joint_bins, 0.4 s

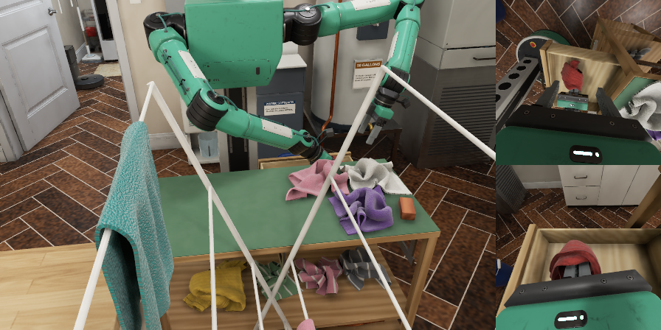R joints 69 -18 -126 83 19 -18 56, 301 352 738, -6 77 -64, 98 15 9, 3. L joints 59 103 -90 129 -82 54 107, 307 431 874, 0 -35 -94, 100 -1 0, 74. Torso joints 650. Base. Camera 1498 -81 1531, -85 7 -53, 10 99 -4

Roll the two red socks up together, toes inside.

127 128 128 128 127 128 128 0 128 128 128 128 128 128 128 172 128 128 128 128
